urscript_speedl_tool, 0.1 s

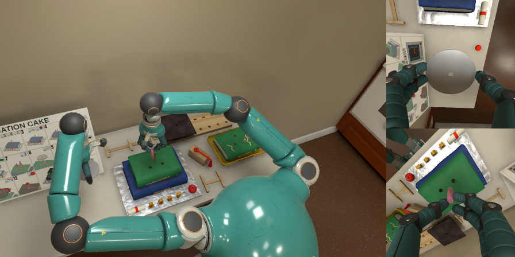R -57 882 645, 2 100 1, -98 1 19, 5, tips 0 -11 145, 12 12 146, -12 9 145. L -276 896 546, 0 100 -1, 41 0 -91, 78, tips 0 50 146, 12 -46 147, -12 -46 147. Base. Camera 1133, 8 76 65, 99 -11 0

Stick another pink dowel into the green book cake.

speedl(in_tool([0.017, 0.019, 0.088, 0.00, 0.00, 0.00]), a=5) # right
rq_move(253) # right
set_thumb([0.000, 0.000, 0.000]) # right
set_index([0.000, 0.000, 0.000]) # right
set_middle([0.000, 0.000, 0.000]) # right
speedl(in_tool([0.000, 0.000, 0.000, 0.00, 0.00, 0.00]), a=5) # left
rq_move(128) # left
set_thumb([0.000, 0.000, 0.000]) # left
set_index([0.000, 0.000, 0.000]) # left
set_middle([0.000, 0.000, 0.000]) # left
set_base([0.000, 0.000, 0.00])
